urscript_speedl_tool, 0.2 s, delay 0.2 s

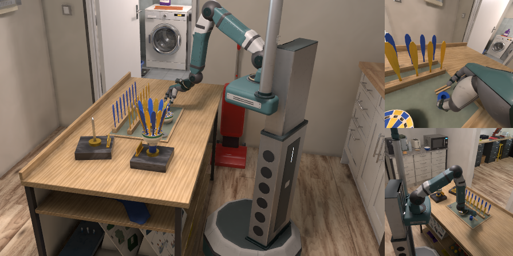R -116 806 1943, -45 87 -21, -43 0 90, 26, tips 16 18 125, 15 76 125, 6 44 74. Base. Camera 882, 1 45 90, 100 -3 0

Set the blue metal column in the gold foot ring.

speedl(in_tool([-0.032, 0.001, 0.057, 0.00, 0.00, 0.00]), a=5)
rq_move(185)
set_thumb([0.000, 0.000, 0.000])
set_index([0.000, 0.000, 0.000])
set_middle([0.000, 0.000, 0.000])
set_base([0.000, 0.000, 0.00])
